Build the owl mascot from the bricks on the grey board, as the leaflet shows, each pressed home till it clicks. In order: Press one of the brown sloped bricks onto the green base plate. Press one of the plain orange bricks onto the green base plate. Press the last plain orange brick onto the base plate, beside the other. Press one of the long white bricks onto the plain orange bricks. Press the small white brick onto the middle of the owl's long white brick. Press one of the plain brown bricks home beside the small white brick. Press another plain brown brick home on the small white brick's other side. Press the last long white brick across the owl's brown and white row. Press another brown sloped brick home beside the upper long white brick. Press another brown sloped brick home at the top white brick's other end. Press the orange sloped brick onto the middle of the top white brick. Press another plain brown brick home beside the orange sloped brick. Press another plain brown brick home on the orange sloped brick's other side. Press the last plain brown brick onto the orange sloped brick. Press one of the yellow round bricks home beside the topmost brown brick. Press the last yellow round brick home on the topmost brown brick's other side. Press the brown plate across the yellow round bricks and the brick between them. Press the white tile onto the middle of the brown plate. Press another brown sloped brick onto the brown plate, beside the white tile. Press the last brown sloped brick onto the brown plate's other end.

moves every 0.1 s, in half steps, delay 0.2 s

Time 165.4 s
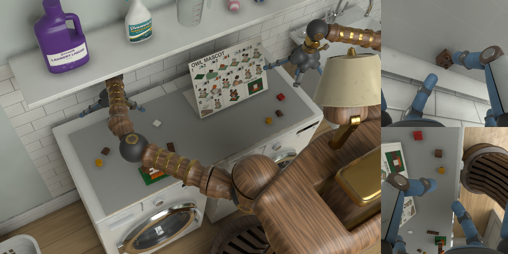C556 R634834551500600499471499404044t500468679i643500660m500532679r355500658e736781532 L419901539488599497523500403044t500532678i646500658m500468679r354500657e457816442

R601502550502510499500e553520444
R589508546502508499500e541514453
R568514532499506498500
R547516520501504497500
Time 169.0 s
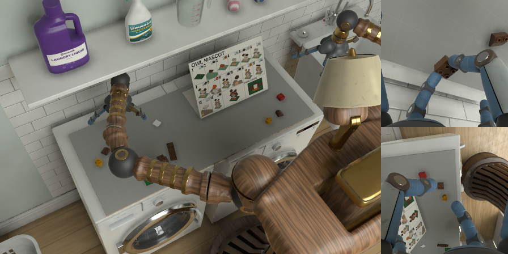C556 R663837565500600500462500407044t500468679i643500660m500532679r355500658e752786515 L430893521487599498523501403025t500523678i623500673m500479678r375500673e448813419

L570488401e487496411
L568470406499510496500r504500502e491486417
L561450412497524497500e494472418
L552428423497536497500e496454432
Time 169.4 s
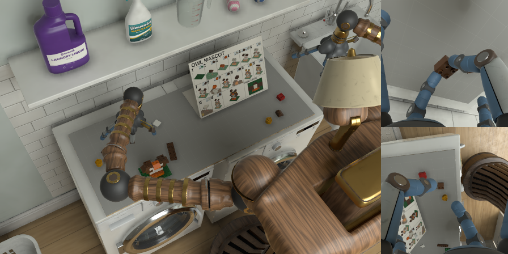C556 R663837565500600500462500407044t500468679i643500660m500532679r355500658e752786515 L445890500487599499520501402025t500523678i616500677m500479678r381500676e445811397

L542408437497546497500e499444439
Re499500503 L535394453497552497500e502438449
L526388464497556497500e504436461
L516386473497556499500e505438465
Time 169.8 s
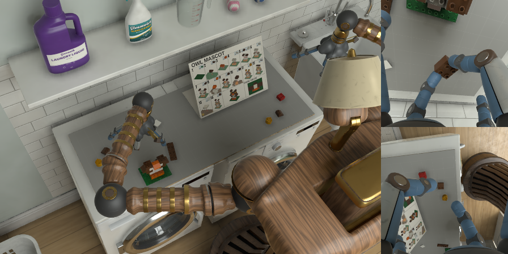C556 R663837565500600500462500407044t500468679i643500660m500532679r355500658e752786515 L455871486487599502487500401025t500523678i615500677m500479677r384500677e444800382

L511384482499554498500e507442477
L508392487499546498500e508446485
L506404492499536498500e506456494
L501426497499524498500e504466501
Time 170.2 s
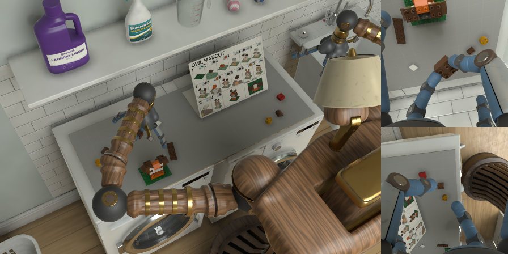C556 R663837565500600500462500407044t500468679i643500660m500532679r355500658e752786515 L458846482489599506450500413025t500523678i615500677m500479678r384500677e446787376

L499446498499516498500e504472505
L499470498t500478487m500530481
L500490500500502500500
L502500499
